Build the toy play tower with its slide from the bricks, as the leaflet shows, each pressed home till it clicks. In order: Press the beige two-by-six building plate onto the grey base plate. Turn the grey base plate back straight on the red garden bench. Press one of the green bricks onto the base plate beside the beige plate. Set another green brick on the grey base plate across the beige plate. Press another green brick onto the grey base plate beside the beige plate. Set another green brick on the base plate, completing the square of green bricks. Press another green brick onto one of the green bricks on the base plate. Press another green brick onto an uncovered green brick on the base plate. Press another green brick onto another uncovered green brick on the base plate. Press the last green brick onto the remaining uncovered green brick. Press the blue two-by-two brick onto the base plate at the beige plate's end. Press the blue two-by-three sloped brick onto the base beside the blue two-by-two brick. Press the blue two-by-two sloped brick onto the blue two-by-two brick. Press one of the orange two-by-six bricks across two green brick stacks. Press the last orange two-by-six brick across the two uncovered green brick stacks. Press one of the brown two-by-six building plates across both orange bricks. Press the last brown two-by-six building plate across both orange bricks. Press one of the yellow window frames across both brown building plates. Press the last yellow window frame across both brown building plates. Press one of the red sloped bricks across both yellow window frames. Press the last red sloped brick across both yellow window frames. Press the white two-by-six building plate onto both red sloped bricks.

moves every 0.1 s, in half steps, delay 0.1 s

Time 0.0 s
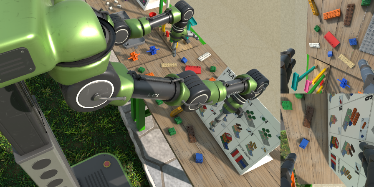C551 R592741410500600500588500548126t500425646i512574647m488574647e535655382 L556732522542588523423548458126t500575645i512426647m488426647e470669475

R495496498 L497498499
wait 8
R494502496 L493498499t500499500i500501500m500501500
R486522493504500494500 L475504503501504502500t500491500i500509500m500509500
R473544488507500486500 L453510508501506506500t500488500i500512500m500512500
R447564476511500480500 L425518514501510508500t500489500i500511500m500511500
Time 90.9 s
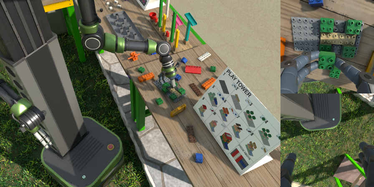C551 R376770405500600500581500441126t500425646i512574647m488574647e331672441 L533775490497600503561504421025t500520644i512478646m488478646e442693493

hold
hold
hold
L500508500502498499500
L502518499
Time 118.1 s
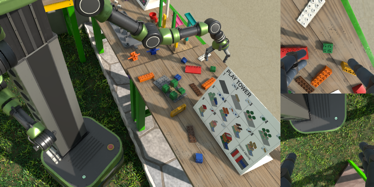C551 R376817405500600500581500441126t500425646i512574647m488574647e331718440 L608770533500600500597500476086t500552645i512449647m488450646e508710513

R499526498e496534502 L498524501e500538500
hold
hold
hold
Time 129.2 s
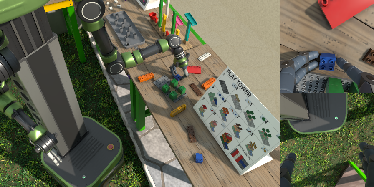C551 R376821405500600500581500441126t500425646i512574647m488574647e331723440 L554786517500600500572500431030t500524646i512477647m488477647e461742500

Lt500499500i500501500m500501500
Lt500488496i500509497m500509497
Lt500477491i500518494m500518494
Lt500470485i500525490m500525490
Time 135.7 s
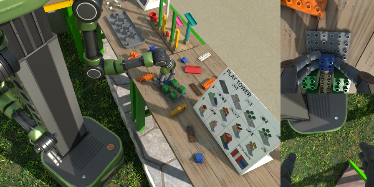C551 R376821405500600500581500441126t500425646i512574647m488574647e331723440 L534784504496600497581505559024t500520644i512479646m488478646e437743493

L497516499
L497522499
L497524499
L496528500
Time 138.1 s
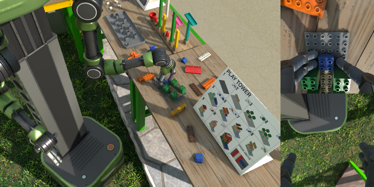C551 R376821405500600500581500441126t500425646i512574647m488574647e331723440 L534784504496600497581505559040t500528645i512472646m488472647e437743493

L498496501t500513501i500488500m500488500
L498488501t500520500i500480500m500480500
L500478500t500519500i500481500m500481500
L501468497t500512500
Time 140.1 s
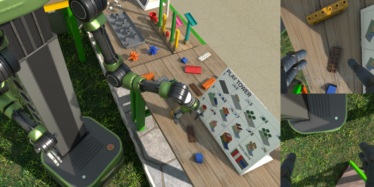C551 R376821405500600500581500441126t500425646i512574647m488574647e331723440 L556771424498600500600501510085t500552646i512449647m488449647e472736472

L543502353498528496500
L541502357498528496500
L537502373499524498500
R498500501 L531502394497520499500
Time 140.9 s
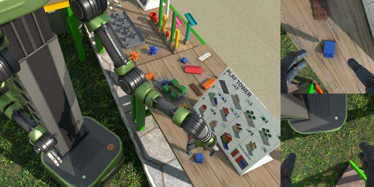C551 R376821405500600500581500441126t500425646i512574647m488574647e331723441 L567773386499600500599501484085t500552646i512449647m488449647e488719449

hold
hold
hold
L498498501
L500514500t500492500i500509500m500508500
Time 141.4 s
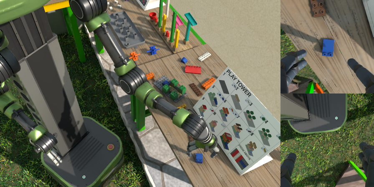C551 R376821405500600500581500441126t500425646i512574647m488574647e331723441 L567774386500600500599500484085t500552646i512449647m488449647e488719449

L501544502t500489500i500512500m500512500
L502564504t500489500i500512500m500512500
L502566504t500488500i500512500m500512500
L501550502t500488500i500512500m500512500
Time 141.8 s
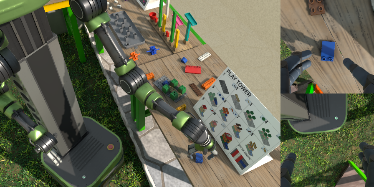C551 R376821405500600500581500441126t500425646i512574647m488574647e331723441 L567783386499600500599501484060t500539646i512462647m488462647e489719449

L498530501t500488500i500512500m500512500
L498514501t500487500i500512500m500512500
Lt500487500i500512500m500512500
Lt500495498i500503499m500504499
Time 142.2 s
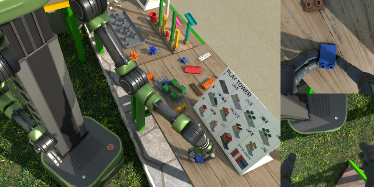C551 R376821405500600500581500441126t500425646i512574647m488574647e331723441 L567787386500600500599500484031t500524646i512476647m488476647e489718448

Lt500486495i500511497m500511497
Lt500477489i500518493m500518493
Lt500472486i500524491m500524491
Lt500473487
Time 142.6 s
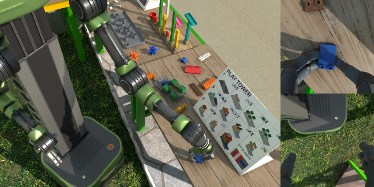C551 R376821405500600500581500441126t500425646i512574647m488574647e331723441 L568787386500600500599500484025t500520644i512478646m488478646e489718448

Li500525490m500525490
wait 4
L499498503
hold
hold
L499492503
L498486501
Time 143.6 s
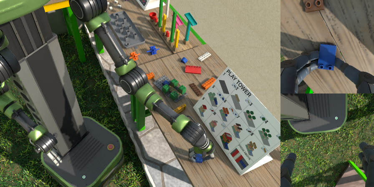C551 R376821405500600500581500441126t500425646i512574647m488574647e331723441 L567787386500600500599500484025t500520644i512478646m488478646e489718448

L498476501
L498468501
L498454505
L497444512500498500500
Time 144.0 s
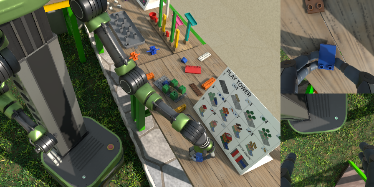C551 R376821405500600500581500441126t500425646i512574647m488574647e331723441 L567783386500600500599500484025t500520644i512478646m488478646e488719449

L487440539500492500500
L475444571500484500500
L465460606500478500500
L458478626501474502500
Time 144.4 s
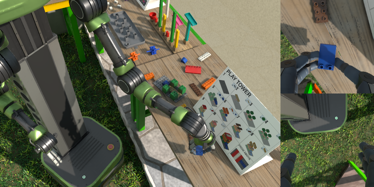C551 R376821405500600500581500441126t500425646i512574647m488574647e331723441 L565773394500600499600500490025t500520644i512478646m488478646e483726457

L453490640501472502500
L452496642499472503500
L453496644499472503500
L452498642501472502500t500475489
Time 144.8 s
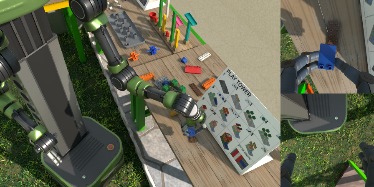C551 R376821405500600500581500441126t500425646i512574647m488574647e331723441 L557771419500600498600500507025t500520644i512478646m488478646e472736471

L452498642502470504500
L452498642502470504500
L452496642501472502500
L452498642501472502500
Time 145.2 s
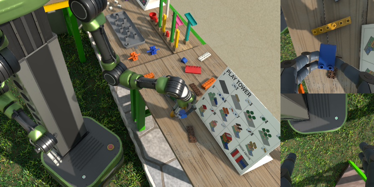C551 R376821405500600500581500441126t500425646i512574647m488574647e331723441 L549770445498600498597502525025t500520644i512478646m488478646e461742484

L452498642501472502500
L452498642501472502500
L454500641501472502500
L454500641501472502500
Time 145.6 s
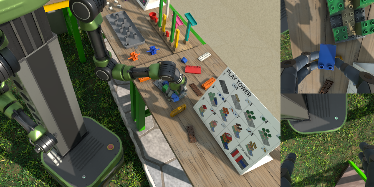C551 R376821405500600500581500441126t500425646i512574647m488574647e331723441 L541770470498600497591503542025t500520644i512478646m488478646e448744492

L454500641502472504500
L455502639503472503500
L459506622503474503500
L465512602503478501500
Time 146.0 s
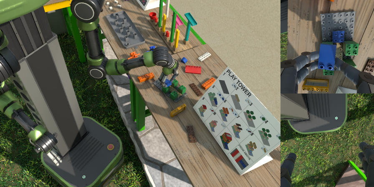C551 R376821405500600500581500441126t500425646i512574647m488574647e331723441 L533770496497600497582504557025t500520644i512478646m488478646e439744493

L476518572501484502500
L486524546501490502500
L495518522
L498508510502498499500
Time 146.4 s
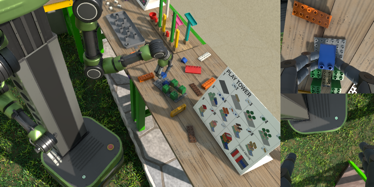C551 R376821405500600500581500441126t500425646i512574647m488574647e331723441 L529773508496600496576505565025t500520644i512478646m488478646e436743493

L499502503
hold
Li500525489m500526489
hold
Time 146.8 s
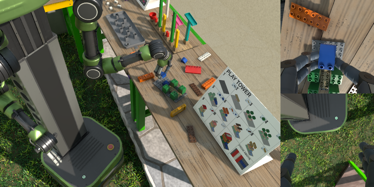C551 R376821405500600500581500441126t500425646i512574647m488574647e331723441 L529774509497600497576504565025t500520644i512478646m488478646e436743493

hold
L501500497
hold
hold
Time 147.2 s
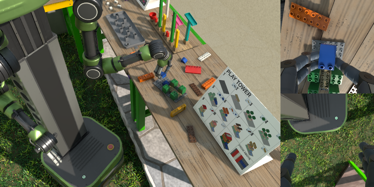C551 R376821405500600500581500441126t500425646i512574647m488574647e331723441 L529774509497600497576504565025t500520644i512478646m488478646e436743493

hold
L499518498
L501538497499500503500
L501552497
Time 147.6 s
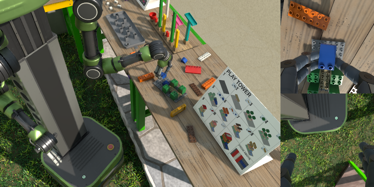C551 R376821405500600500581500441126t500425646i512574647m488574647e331723441 L529777509496600497576505565025t500520644i512478646m488478646e435743493

L501550497
L501538497
L501524497
L502512499
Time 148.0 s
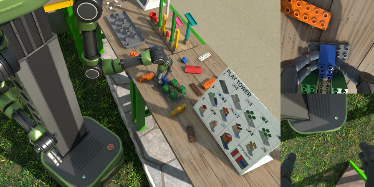C551 R376821405500600500581500441126t500425646i512574647m488574647e331723441 L530785508496600497576506565025t500520644i512478646m488478646e434743493

L500508500t500475490
hold
L498506501
L498512501
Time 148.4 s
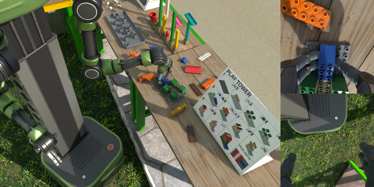C551 R376821405500600500581500441126t500425646i512574647m488574647e331723441 L530785508496600497576505565025t500520644i512478646m488478646e434743493

L497518499
L497522499499500503500
L497526499
Lt500473487i500523491m500524491
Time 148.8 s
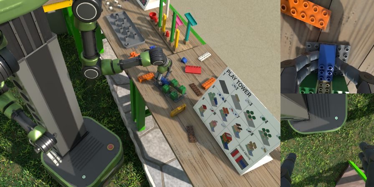C551 R375821405500600500581500441126t500425646i512574647m488574647e331723441 L530785508497600497576504565025t500520643i512478646m488478646e434743493

hold
L497520499
L497516499
L497514499
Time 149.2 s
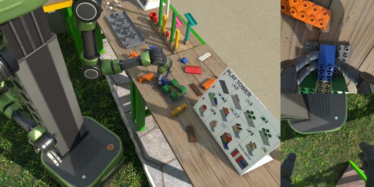C551 R376821405500600500581500441126t500425646i512574647m488574647e331723441 L530786508497600497576504565025t500520643i512478646m488478646e434743493

hold
hold
L497512499t500479492i500518494m500518494
L497508499t500493498i500506499m500507499
L497500499498500501500t500501500i500499500m500499500
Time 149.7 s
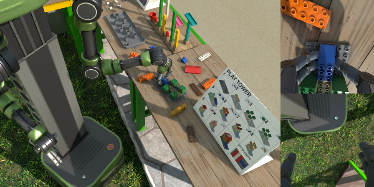C551 R376821405500600500581500441126t500425646i512574647m488574647e331723441 L530786508497600497576505565025t500520643i512477646m488478646e434743493

L500490500500500500500t500502500i500498500m500498500
L500474500t500503500i500497500m500497500
L499460498t500503500i500496500m500497500
L488462492502500499500t500514501i500488500m500488500
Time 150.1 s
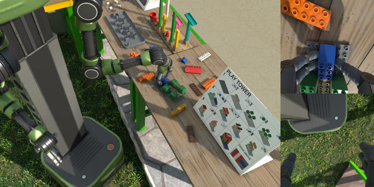C551 R376821405500600500581500441126t500425646i512574647m488574647e331723441 L530783508497600497576505565032t500523643i512474646m488475647e434743493

L475474487503500497500t500519502i500484500m500483500
L457488478503500497500t500517502i500486500
L450498472505500496500
L456510476
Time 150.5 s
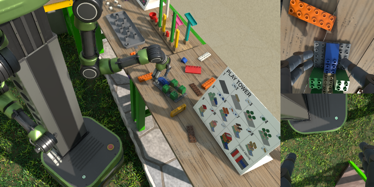C551 R376821405500600500581500441126t500425646i512574647m488574647e331723441 L525779505498600498576502565065t500541645i512459647m488459647e427742493

L470520483503500497500
L483530492t500501500
L492534497
L495532498
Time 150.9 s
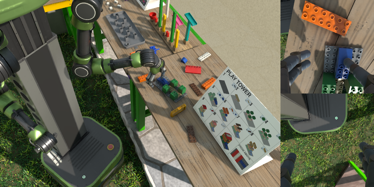C551 R376821405500600500581500441126t500425646i512574647m488574647e331723441 L520782503501600500576499565070t500544645i512457646m488458647e421741494

L497536497
L495540498
L495546498t500498501
hold
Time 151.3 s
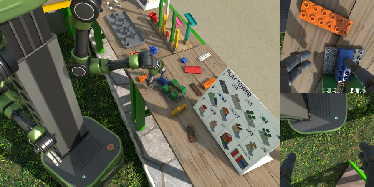C551 R375821405500600500581500441126t500425646i512574647m488574647e331723441 L519783503505600503575495565071t500545644i512457646m488458647e418740495

L499536498t500497502
L499516503
L496492506t500497503
L499470507t500496503
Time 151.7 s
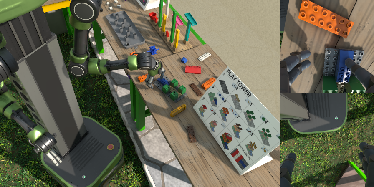C551 R375821405500600500581500441126t500425646i512574647m488574647e331723440 L519783503505600503575494565071t500546645i512457646m488458647e418740494

L500452504
L500458500t500499500
L497478499t500501499
hold
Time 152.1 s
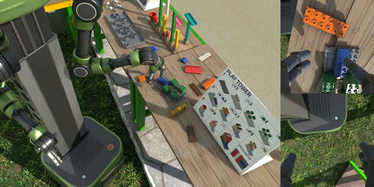C551 R376821405500600500581500441126t500425646i512574647m488574647e331723441 L519777504501600500576499565068t500542647i512457646m488458647e421741494

hold
Lt500501499
hold
hold
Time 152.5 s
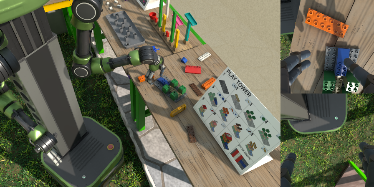C551 R376821405500600500581500441126t500425646i512574647m488574647e331723441 L519777504500600500576500565069t500544646i512457646m488458647e421741494

L509480509500496500500t500492500i500509500m500508500
L523464522500492500500t500488500i500512500m500512500
L547464547500486500500t500488500i500512500m500512500
L568476568500480500500t500497500i500502500m500502500
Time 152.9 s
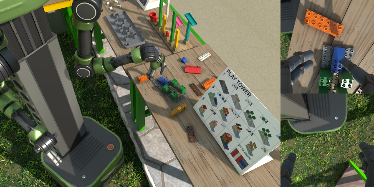C551 R376821405500600500581500441126t500425646i512574647m488574647e331723441 L522772508501600500573500568050t500534645i512467647m488467647e427742493

L587488590500476500500t500487497i500510498m500510498
L599494602500474500500t500498500i500502500m500502500
L603500607501472502500t500488497i500510498m500510498
L604502609502472499500t500501501i500501501m500501501
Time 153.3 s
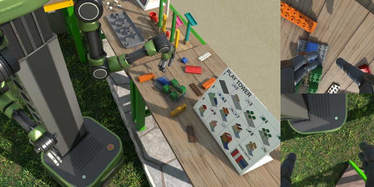C551 R376821405500600500581500441126t500425646i512574647m488574647e331723441 L540771525500600499561501579037t500527644i512473646m488473646e449743495

L604504609502470499500t500492498i500506499m500506499
L601504606502472499500t500504502i500498501m500498501
L591504595502474499500
L577506579502478499500
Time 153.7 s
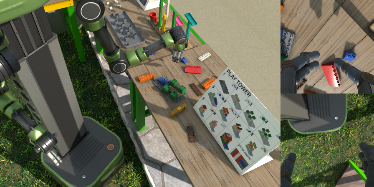C551 R376821405500600500581500441126t500425646i512574647m488574647e331723441 L558772544499600499546501589034t500526645i512475646m488475646e471739503

L557506558502484499500
L538506540502490499500t500501500
L521504521501494497500
hold
